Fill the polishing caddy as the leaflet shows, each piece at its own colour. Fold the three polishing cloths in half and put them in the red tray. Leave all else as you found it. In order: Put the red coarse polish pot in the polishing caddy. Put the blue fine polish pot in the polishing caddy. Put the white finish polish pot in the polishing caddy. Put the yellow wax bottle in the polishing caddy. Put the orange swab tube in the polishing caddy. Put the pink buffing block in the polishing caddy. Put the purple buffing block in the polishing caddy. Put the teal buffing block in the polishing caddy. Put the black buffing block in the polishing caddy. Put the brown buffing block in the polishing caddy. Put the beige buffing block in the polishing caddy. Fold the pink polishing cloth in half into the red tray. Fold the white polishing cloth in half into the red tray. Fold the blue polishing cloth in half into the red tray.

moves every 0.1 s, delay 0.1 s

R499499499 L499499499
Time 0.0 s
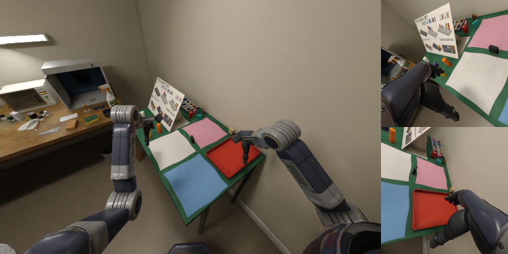C542 R554612339500600500495500600096t515488623i521606624m504606625r487607622l472604602e604606272 L447614365500600500505500400096t515512623i521394624m504394625r487393622l472396602e443619287 E497541

R500498499 L499498499
R500494499e500495500 L500494499e500495500
R499489499e500489500 L500489499e500489500
R499484499e500484500 L500484499e500484500
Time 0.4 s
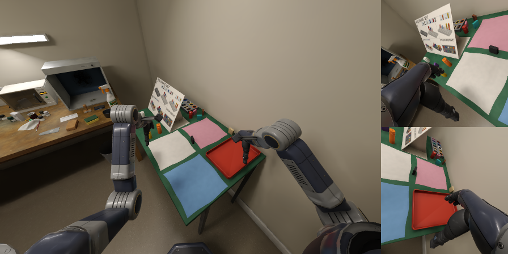C542 R554612339500600500495500600096t515488623i521606624m504606625r487607622l472604602e604607272 L447614365500600500505500400096t515512623i521394624m504394625r487393622l472396602e443620287 E497541

R499480498e500481501 L499480498e500481500
R500475498e500478503 L499476499e500478502
R499475499e500477504 L499475499e500477503
R499476499e500478503 L500476499e500478502
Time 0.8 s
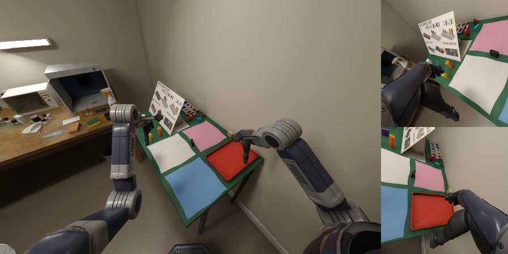C542 R554610339500600500495500600096t515488623i521606624m504606625r487607622l472604602e604607272 L447613365500600500505500400096t515512623i521394624m504394625r487393622l472396602e443620287 E497541

R500478499e500479501 L500478499e500479501
R500479499e500479501 L499479499e500479500
R499480499e500480500 L499481498e500480499
R499480499e499480500 L499480498e500480500
